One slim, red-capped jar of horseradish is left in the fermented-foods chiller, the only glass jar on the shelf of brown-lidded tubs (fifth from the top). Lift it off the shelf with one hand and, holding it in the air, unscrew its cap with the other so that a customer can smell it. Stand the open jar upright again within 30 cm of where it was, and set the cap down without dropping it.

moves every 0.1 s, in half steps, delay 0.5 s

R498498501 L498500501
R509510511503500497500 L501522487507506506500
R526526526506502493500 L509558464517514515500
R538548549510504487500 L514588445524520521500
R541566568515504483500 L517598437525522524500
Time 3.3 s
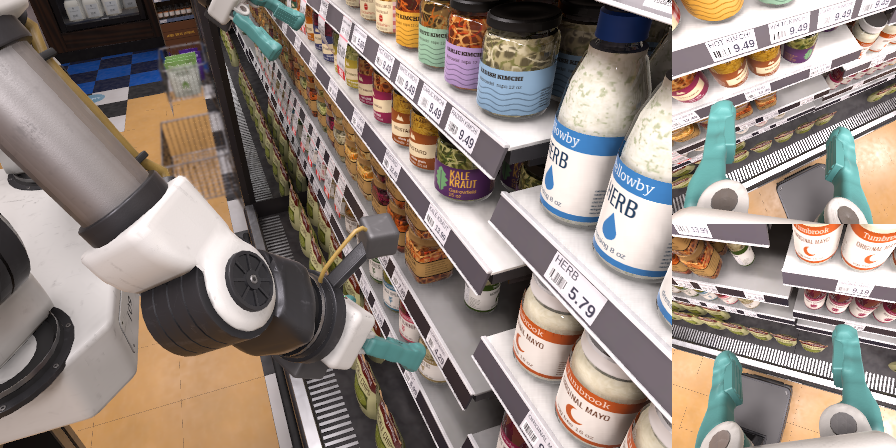C538 R504591329553573544566497425072e432490317 L482551419574565485469513406072e413517355

R529572577516506481500 L514598438523524525500
R510572582516508481500 L514598438521526524500
R503566581513508479500e603574514 L511594442520526522500
R503568576513506479500e601598463 L510590444518526523500
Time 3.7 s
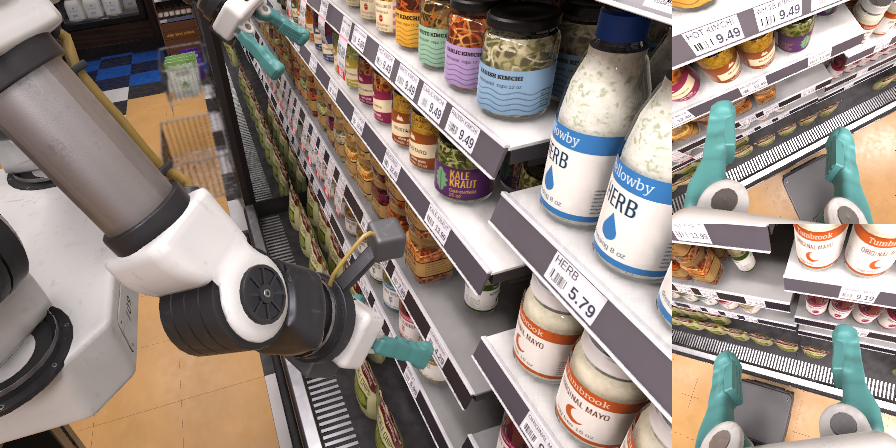C538 R507595332555570546566497425072e436491317 L483558415569571485463517409072e413519353

R509570574514504481500e595640379 L511588443518526523500e506530489
R519566572517506482500e571690324 L513588443516526524500e513510499
R527558571518506480500e534730330 L512588439514528524500e516506502
R530558572519508477500e501748381 L512590439514528524500e525502507
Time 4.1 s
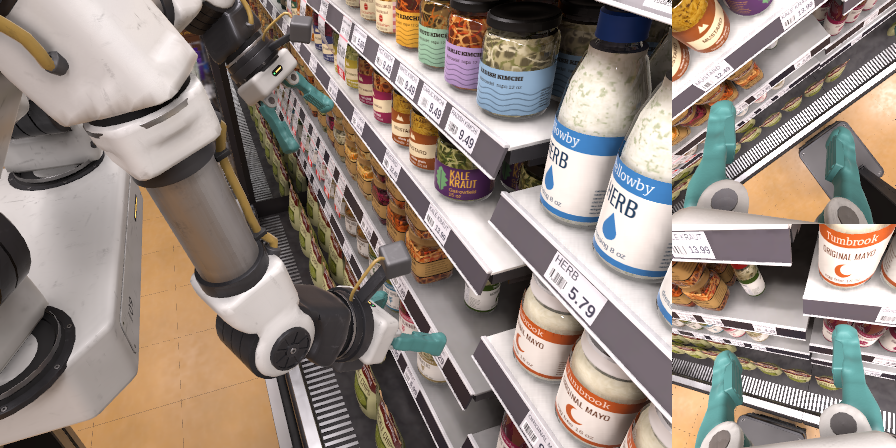C538 R513611349566556550562497422072e463505317 L488581400552585488443524422072e411530346

R527560576517506478500e482732445 L508576451517540519500e526508505
R524566581517506478500e474706500 L505544474522568506500e521484513
R526566580516506481500e468674533 L500512494524594496500e510476513
R533562580517504482500e460654551 L496498502527608491500e504480509
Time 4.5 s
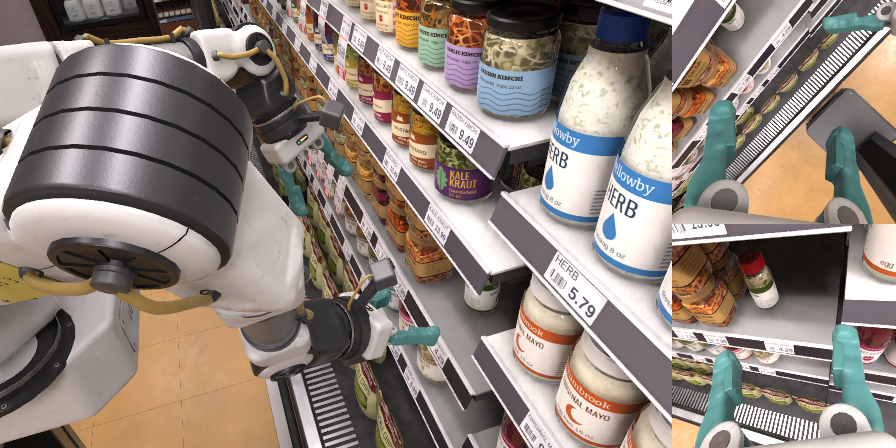C538 R517625364574542553559498419072e478539291 L491599389535593490425521437072e413534345

R538552567512502487500e457624552 L496496502526610489500
R533532545e465582542 L496498502526610489500
R525514524e478546524 L498498501525594492500
R513502510 L498498501516554496500
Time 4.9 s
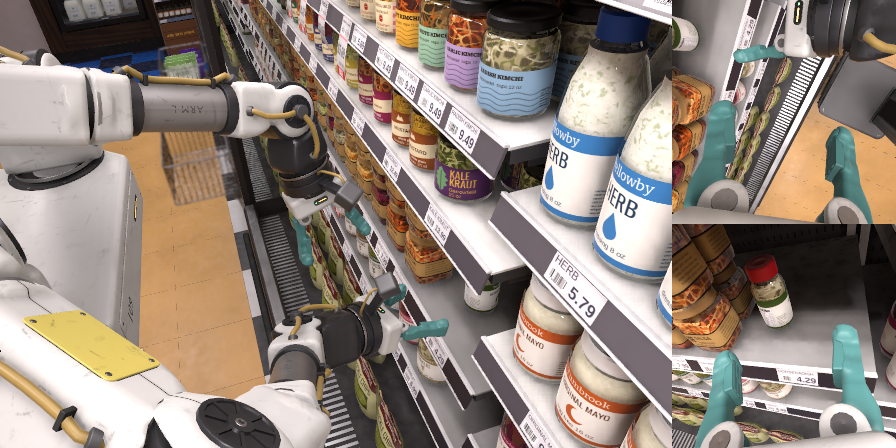C538 R523638379581525553555499416072e474580288 L492610382524597492405522477072e417532347

L498498501506520498500
hold
hold
hold
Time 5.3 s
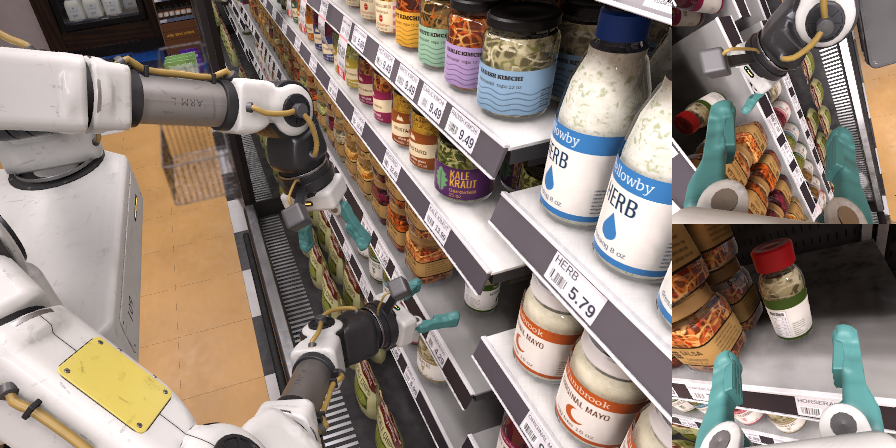C538 R530645389583518553554500416072e467598296 L492610382525597492417525550072e417531348

hold
L496498502
R497496503 L494496502
hold
hold
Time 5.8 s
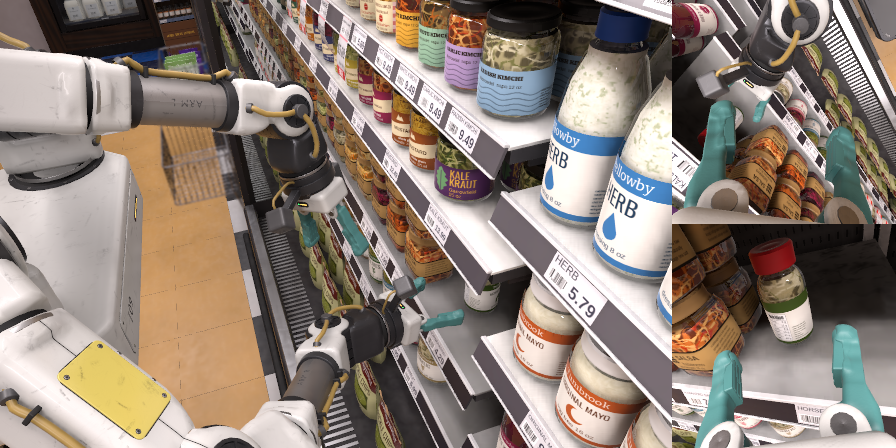C538 R531645389583518553554500416072e467599296 L492610382525597492422525557072e417532347

hold
Re506494504
Re523478508
Re540460518
R498498501500502500500e544452523
R509500505e542454533 L497498503
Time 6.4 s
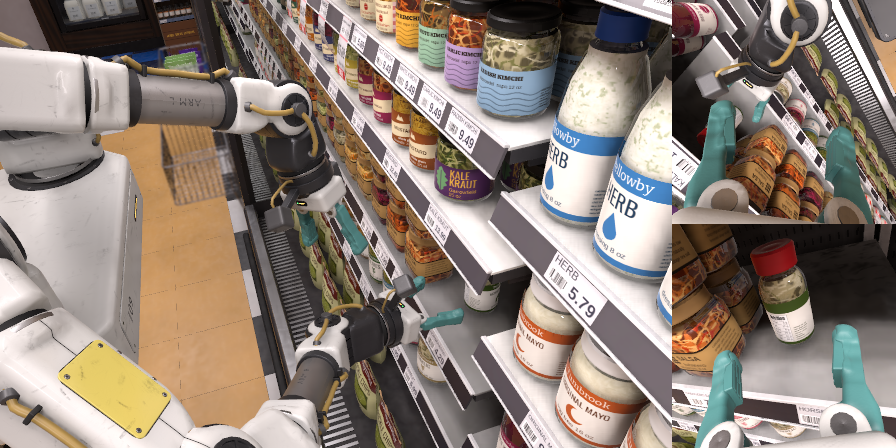C538 R531645390583518553554500416072e467599296 L492609382525597492422525557072e417531347

R529502518e533472543
R552504531
R563506537
R566508540
